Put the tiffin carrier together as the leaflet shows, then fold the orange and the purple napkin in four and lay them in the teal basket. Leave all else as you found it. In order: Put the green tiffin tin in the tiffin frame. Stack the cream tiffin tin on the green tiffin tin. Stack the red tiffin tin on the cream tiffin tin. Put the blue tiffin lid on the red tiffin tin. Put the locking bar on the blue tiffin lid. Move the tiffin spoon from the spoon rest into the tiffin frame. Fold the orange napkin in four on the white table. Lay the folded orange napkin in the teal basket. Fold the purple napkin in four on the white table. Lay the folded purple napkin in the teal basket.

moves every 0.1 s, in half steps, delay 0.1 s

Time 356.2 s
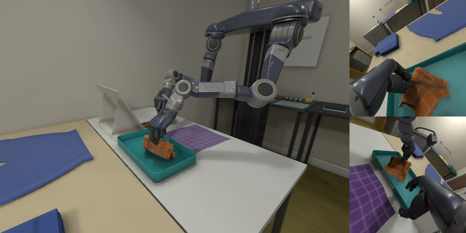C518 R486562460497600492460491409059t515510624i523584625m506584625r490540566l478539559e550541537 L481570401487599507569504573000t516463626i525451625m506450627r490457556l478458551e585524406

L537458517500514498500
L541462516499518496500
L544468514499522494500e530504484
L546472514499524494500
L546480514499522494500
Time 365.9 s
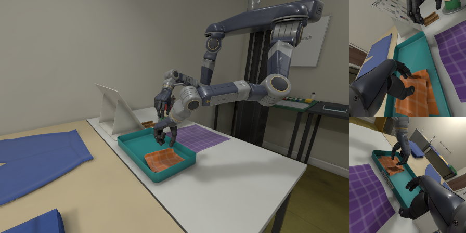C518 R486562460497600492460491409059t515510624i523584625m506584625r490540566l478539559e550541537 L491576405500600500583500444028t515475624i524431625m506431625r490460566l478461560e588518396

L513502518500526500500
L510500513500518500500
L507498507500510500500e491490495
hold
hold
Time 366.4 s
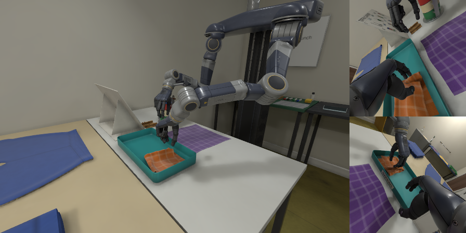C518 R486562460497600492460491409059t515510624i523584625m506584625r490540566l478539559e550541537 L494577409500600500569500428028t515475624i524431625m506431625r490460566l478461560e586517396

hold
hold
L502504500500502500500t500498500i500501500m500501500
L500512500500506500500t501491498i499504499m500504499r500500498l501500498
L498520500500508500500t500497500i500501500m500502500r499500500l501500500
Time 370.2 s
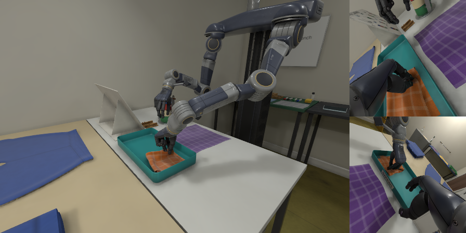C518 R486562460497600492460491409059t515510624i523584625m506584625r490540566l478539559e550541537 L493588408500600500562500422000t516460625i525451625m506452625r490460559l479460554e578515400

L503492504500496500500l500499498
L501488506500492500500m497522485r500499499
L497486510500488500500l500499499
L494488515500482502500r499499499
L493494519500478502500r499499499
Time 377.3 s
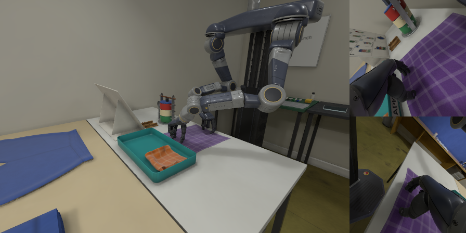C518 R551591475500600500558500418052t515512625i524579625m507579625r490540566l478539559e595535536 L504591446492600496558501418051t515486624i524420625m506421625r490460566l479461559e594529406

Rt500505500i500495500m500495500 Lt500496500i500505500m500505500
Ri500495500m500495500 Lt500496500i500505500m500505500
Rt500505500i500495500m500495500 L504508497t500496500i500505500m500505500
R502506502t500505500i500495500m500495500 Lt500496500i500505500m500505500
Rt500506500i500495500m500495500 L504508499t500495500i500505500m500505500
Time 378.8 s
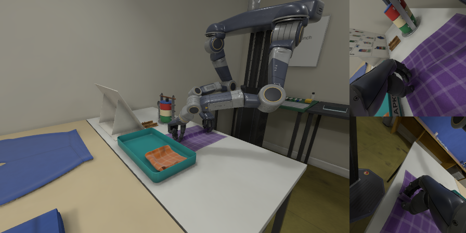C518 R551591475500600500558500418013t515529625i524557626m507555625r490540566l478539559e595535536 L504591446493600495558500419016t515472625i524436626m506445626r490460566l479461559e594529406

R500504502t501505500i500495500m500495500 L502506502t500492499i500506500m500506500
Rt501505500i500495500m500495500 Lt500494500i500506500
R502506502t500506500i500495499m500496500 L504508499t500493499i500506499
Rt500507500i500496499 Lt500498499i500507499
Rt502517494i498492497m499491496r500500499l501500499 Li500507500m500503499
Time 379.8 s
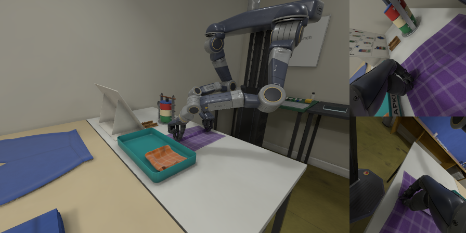C518 R551591475500600500558500418000t515536625i524548625m507549626r490540562l479539556e595535536 L504591446493600496558501418000t515465625i524451625m506453626r490460566l479461559e594529406

R502508502r500501497l500500498 Lt507456474r500500497l501500497
Rl500501498 Lr500500497
Rr500501497l500501498 Li495524488m498509493r500500497l500500498
R503508504l500501498 Lt506471481i495520490m499505497r500500497l500500498
Rr500501498 Lr500500497l500499498
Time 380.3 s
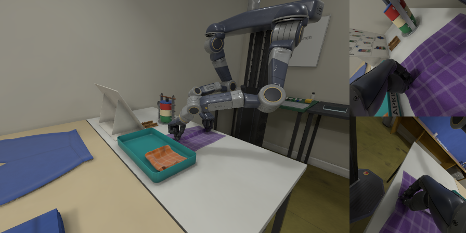C518 R551591475500600499558500418000t515537625i524548625m507548626r490541558l479540553e595535536 L504592446493600496558501418000t514450620i523452624m504467616r490460561l479461555e594529406

Rl500501499 Lt507470480i494519489r500499497l500499498
Rr500501499 Ll500499498
Rr500501499
Li494518490r500499499l500499499
R503504504 L502500500l500499499
R503496504 L502494500r499499499
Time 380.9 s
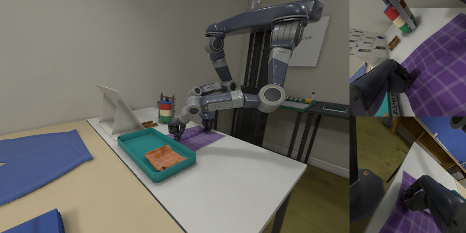C518 R551591475500600499558500418000t515537625i524548625m507548626r490543556l478541551e595535536 L504592446493600496558501418000t515450620i523453624m504466617r490459557l478459551e594529406

R502484502 L502480502r499499499
R502470502 L502466502
R502468502 L502468500r500499499
R502476502 L502476502
R502486500 L502484502t506472482i494518490m500501497
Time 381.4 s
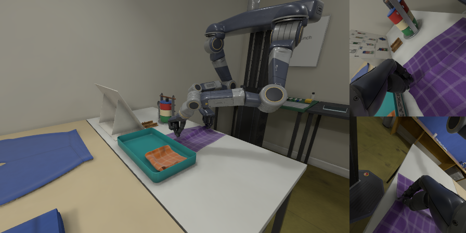C518 R551585475500600500558500418000t515538625i524547625m506548626r490543556l478541551e595535537 L504586446493600495558500418000t515449620i523453624m504466617r490457556l478458551e594528405

Lt505479488i496514493m500497498r500499498l500499499
Lt504486493i498510495m500494500l500499498
R500500502 Lt503494497i499507497m500492503r500499498
Lt501503501i499502500m499490506r500499498l500499498
Lt500514505i500496502m500489506l500499499
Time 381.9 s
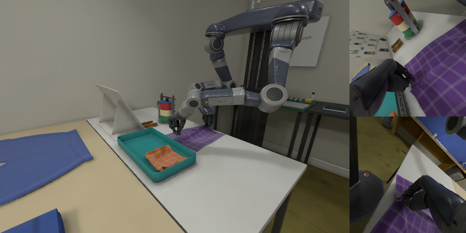C518 R551584475500600500558500418000t515538625i524547625m506548626r490543556l478541551e595535537 L504584446493600495558500418000t515445618i525454624m505460617r490456554l478457549e594528404

Li500497501r500500502l501501502
Lt499513504m500491505r500501504l501502504
Li500499500r500502505l501502505
Li501499500m499491505r500501504
Lt498515504i502496501m499489506l501501502
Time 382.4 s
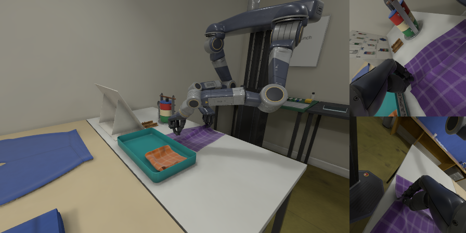C518 R551584475500600500558500418000t515538625i524547625m506548626r490543556l478541551e595535537 L504584446493600495558500418000t516447618i525451625m505458618r490458558l478459553e594528404

L502500500t497527506i503485504m499476508r500500503l501502503
L504500499t497540505i504471504m498463507r499499504l500501503
L508498499t497537503i500471502m498469503r500502506l500500503
L508498499t500520500i498481500m501480500r500502504l500500503
L508500499i498490499r500502503
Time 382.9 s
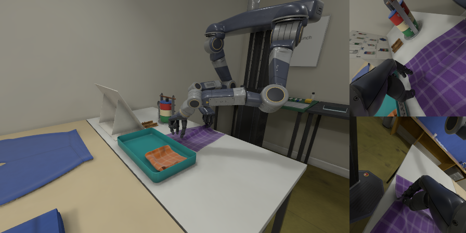C518 R551584475500600500558500418000t515538625i524547625m506548626r490543556l478541551e595535537 L505584446493600495558500418049t513487624i528424630m503422625r490459565l479460557e595528404

L510500501t501502500i498492498m502496500r500500501
L510498501t501500500i499492497l500500501
L508498499
L506500499i499500498m501501500
Lt500499500
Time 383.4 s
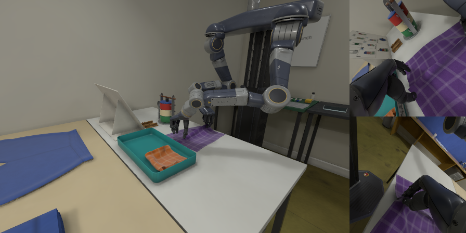C518 R551584475500600500558500418000t515538625i524547625m506548626r490543556l478541551e595535537 L507584445493600495558500418061t514491624i525414627m505416625r490460566l478460559e597529404

hold
L502500500t501499501i499501499
L502504500i499500499
L502512502
L500518502
L500522502
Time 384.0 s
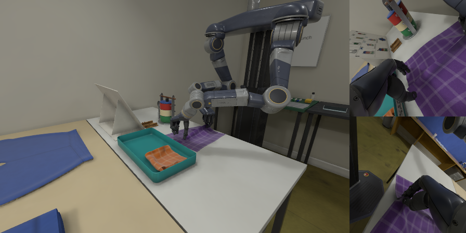C518 R551584475500600500558500418000t515538625i524547625m506548626r490543556l478541551e595535537 L507586445493600495558500418058t515490625i523417625m506416625r490460566l478460559e598530405

L502524502
L502522500
L502514500
L502508502
hold
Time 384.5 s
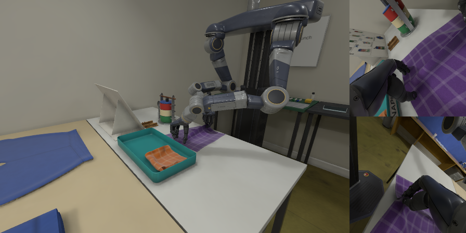C518 R551584475500600500558500418000t515538625i524547625m506548626r490543556l478541551e595535537 L507591445493600495558500418058t515490625i523417625m506416625r490460566l478460559e597530406

hold
Lt500496500i500505501m500505500
L502506500
Lt500496500m500505500
Lt500496500i500505500m500505500
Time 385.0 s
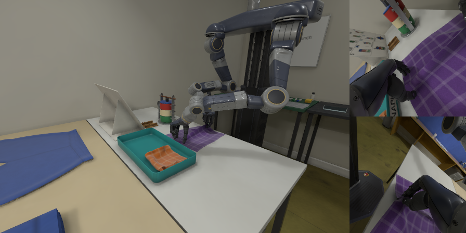C518 R551584475500600500558500418000t515538625i524547625m506548626r490543556l478541551e595535537 L507591445492600496558501418053t515487625i523419626m506421625r490460566l478460559e597530406

L502508500t500496500m500505500
Lt500496500m500505500
Lt500495500i500505500m500505500
Li500505500m500505500
Lt500495500i500505500m500505500
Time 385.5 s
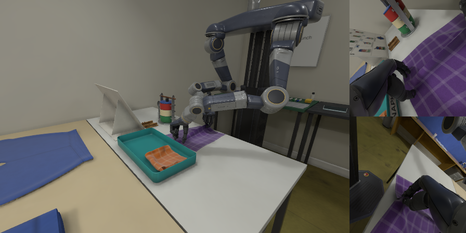C518 R551584475500600500558500418000t515538625i524547625m506548626r490543556l478541551e595535537 L507591445492600496558501419044t515484625i523421626m506429625r490460566l478460559e597530406

Lt500495500i500506500m500505500
Lt500494500m501505500
Lt500494500i500506500m501505500
Lt500494500i500507500m500505500
Lt501493500m500505500
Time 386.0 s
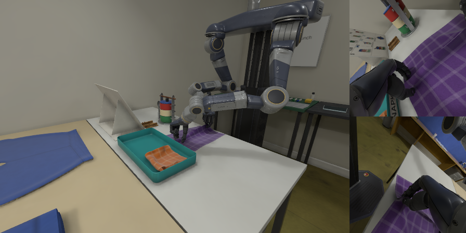C518 R551584475500600500558500418000t515538625i524547625m506548626r490543556l478541551e595535537 L507591445492600496558501419032t514479625i524426626m507437625r490460566l478460559e597530406

Lt501493500i500507500m500505500
L506508499t501492499i500507499m500505499
Lt500492499i500507499m500506500
Lt500493499i500506500m500505500
Li500504500m500505500
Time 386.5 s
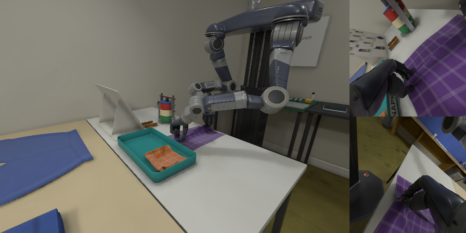C518 R551584475500600500558500418000t515538625i524547625m506548626r490543556l478541551e595535537 L507591445493600496558501419015t514471625i524436625m507445625r490460566l478460559e597530406

Lt501494500i500505500m500505500
Lt500496500i500505500m500505500
L504508499t500495500i500505500m500505500
Lt500494500i500505500
Lt500493499i500505500
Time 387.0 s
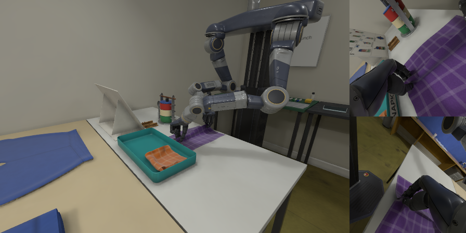C518 R551584475500600500558500418000t515538625i524547625m506548626r490543556l478541551e595535537 L507591445493600496558501419002t515465625i523443625m507452626r490460566l478460559e597530406

Lt500492499i500505500
Lt500497499i500506500
Li500506499
Lt500491498m499504498
Lt502474490i497509495m498512493r500500498l501500499
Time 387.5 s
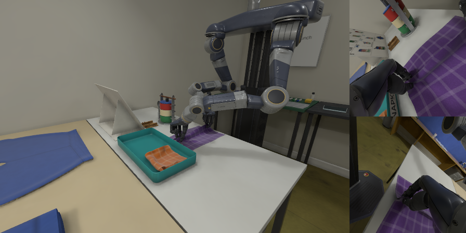C518 R551584475500600500558500418000t515538625i524547625m506548626r490543556l478541551e595535537 L507591445493600495558501419000t515465625i524450626m507451627r490460566l478460559e597530406

L502506500t505459479i495516491m497519487r500500497l501500497
L502506502t507453471i494520489m497523483r500500497
Lt507454472m497523484r500500497l500500498
Lr500500497l500500498
Lr500500497l501499498
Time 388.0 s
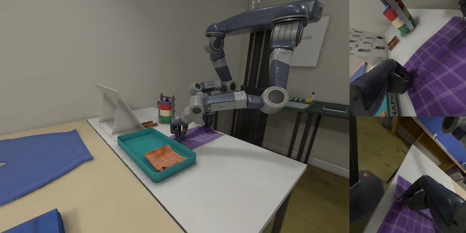C518 R551584475500600500558500418000t515538625i524547625m506548626r490543556l478541551e595535537 L507591445493600495558500418000t514461625i523450625m506452626r490460562l479460556e597530406

Lr500500497l501499498
L502498502r500500497l500499498
Ll500500498
L502494502r500499498l500500498
L504484501i494522488l500499498
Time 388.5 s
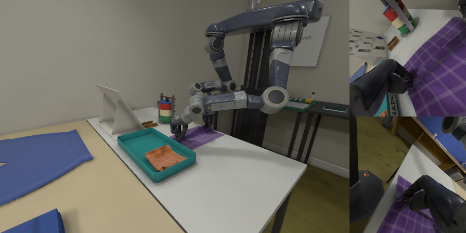C518 R551584475500600500558500418000t515538625i524547625m506548626r490543556l478541551e595535537 L507591445493600495558500418000t515461625i523450625m506452626r490460558l479459553e597530406

L504476501
L505474503r499499499
L505476503t507454472
L502484502r500499499
L500490502r500498499
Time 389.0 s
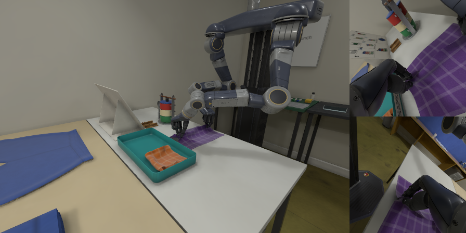C518 R551584475500600500558500418000t515538625i524547625m506548626r490543556l478541551e595535537 L508585445493600495558500418000t515461625i524450625m506452626r490458556l478458551e598530406

L500494502
hold
hold
R499490504 L502488502
R497476508 L501474504
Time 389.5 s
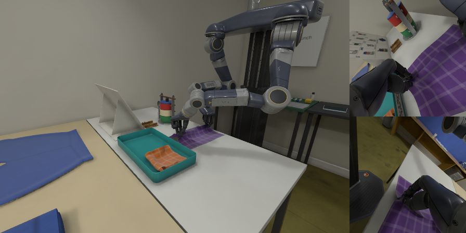C518 R551584475500600500558500418000t515538625i524547625m506548626r490543556l478541551e595535537 L508584446493600495558500418000t515461625i524450625m506452626r490457556l478458551e598530405

R490460518 L495458509
R484446527 L488444518500500502500
R475440536502500502500 L480438531502500502500
R468440547504500501500 L472438542505500503500
R461440554504500501500 L465440552507500505500e451474497
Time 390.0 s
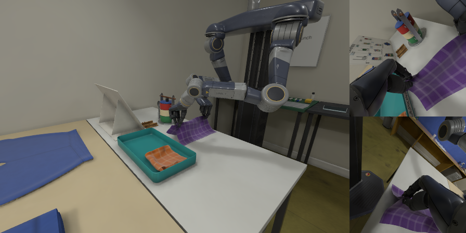C518 R546571482499600501558501418000t515538625i524547625m506548626r490543556l478541551e594536536 L504571451492600497558502418000t515461625i524450625m506452626r490457556l478458551e594528404

R462444556504500501500 L463444554507500505500
R474462544504500501500e459514510 L474460542507500503500
R486480526e463510536 L486476526505500503500
R490486518e464506542 L490484518503500504500
R490484516502500502500e465502537 L490486516503500504500
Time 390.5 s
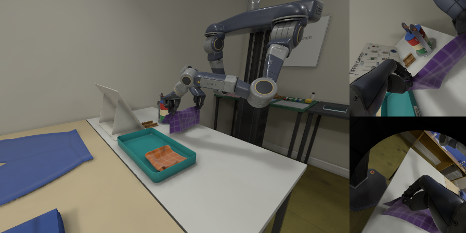C518 R538560494498600503558503418000t515538625i524547625m506548626r490543556l478541551e584539537 L497560462489599501558508419000t515461625i524450625m506452626r490457556l478458551e584523404

R488484516e467500535 L490486516505500503500
R488490516502500502500e472500530 L492492515505500503500
R492506513505500503500e485498524 L494508511507500505500
R497522507507500505500e499494522 L500524502509500509500
R507536495507500505500e506490529 L510538488511500508500
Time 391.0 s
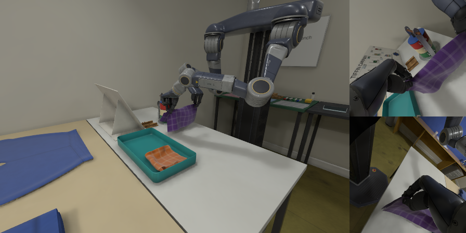C518 R535559498496600506557507418000t515538625i524547625m506548626r490543556l478541551e578539546 L494559466485599506557514419000t515461625i524450625m506452626r490457556l478458551e582522406

R519546479507500505500 L521546475514500510500
R531548463507500507500 L531546461516500512500
R537544450507500507500 L539544450518500512500
R542540443507500507500 L544542441518502512500
R546538439507500507500 L546542439516502512500
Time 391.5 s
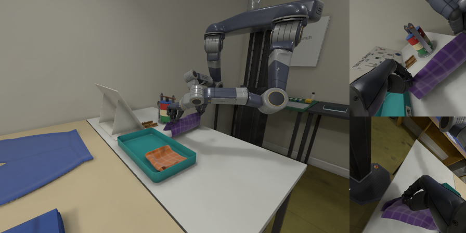C518 R541571489491599513557516419000t516538625i524548625m506548626r490543556l478541551e578537554 L500571456475595521555531423000t515461625i524450625m506452626r490457556l478458551e598532409

R546538439507500505500 L544540441514500510500
R544536441505500505500 L544538441511500508500
R542534443505500505500 L542536443511502508500
R541532446 L541534446509502507500
R539532448502500502500 L541532448507500505500
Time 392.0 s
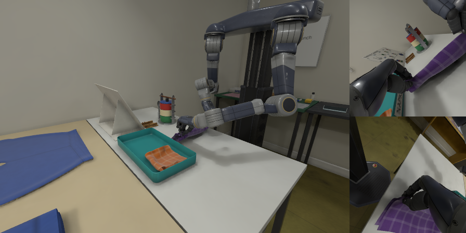C518 R553582472486597520556524421000t516538625i524548625m506548626r490543556l478541551e571539551 L512582440466588532551546427000t515460625i524450625m506452626r490457556l478458551e613538416

R538528452502500502500 L537528450505500503500e516500496
R532520459500500502500 L530522457504500501500
R526514468 L524516468
R517510479 L518508481
R509504491 L509504491
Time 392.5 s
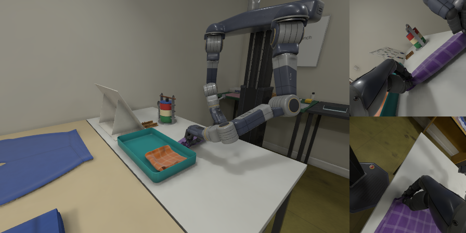C518 R561588461485597521556526421000t516538625i524548625m506548626r490543556l478541551e567541543 L520588429464586536550550430000t515460625i524450625m506452626r490457556l478458551e617539416

R504500497 L504502497
hold
L502498500
hold
Rt506542475i493481489m497480486 Lt506458475i494519490m497520486
Rt502522490i498498498m499498495r500499502l500500501 Lt503479490i498503498m499503495r500501502l501501503
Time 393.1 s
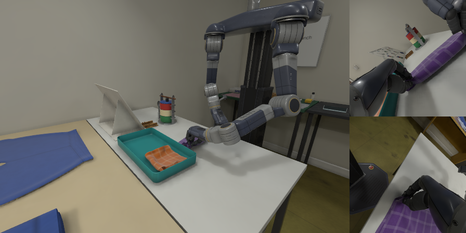C518 R562588460485597521556526421000t516538625i524548625m506548626r490543556l478541551e566541542 L521588428464586536550550430000t515460625i524450625m506452626r490457556l478458551e617538416

Rt500490499i502521502m500519500r500498506l501498506 Lt500511499i501479501m500480500r500502506
Rt499472501i500533501m500531501r500498509l501498505 Lt500529500i501473501m500470500l501502507
Rt499465501i500527500m500528501l500499503 Lt499536501i500476500m500473500l500501504
Rt499479500i498517498m500518499r500500504l500500502 Lt500521500i499484499m500482499r500500502
Rt500494499i499506499m500507499 Lt500513500m500493500r500500502l500500502
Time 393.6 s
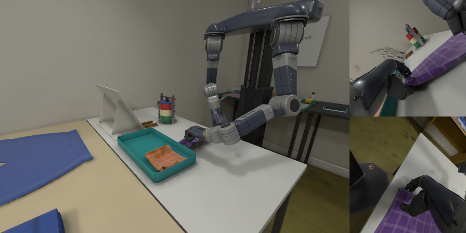C518 R561588460485597521556526421046t515516625i524578627m506576626r490540564l479539556e566541542 L520588428464586536550550430040t515479624i525424626m506424626r490459562l479460557e617538416

Ri500502500l500500502 Lt500511500r500500502
Rl500500502 Lt500512500i500499500r500500502
Lt500513500l500500501
Lt500514501r500501501
Lt500515501r500501501
Lt500515501r500501501
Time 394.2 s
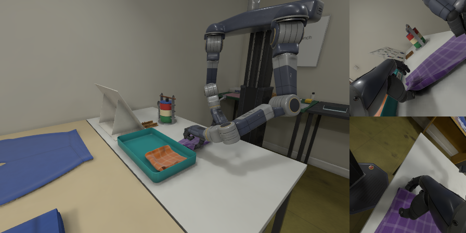C518 R561588460485597521556526421058t515510624i524583626m506583625r490541566l478539559e566541542 L520588428464586536550550430053t515485624i524416626m506417626r490459565l478460559e617538416

Lt500516500e494502511
L502508500t500517500e491506520
Lt499517499e491506520
Lt499518499e491506520
R502500500 L504510499
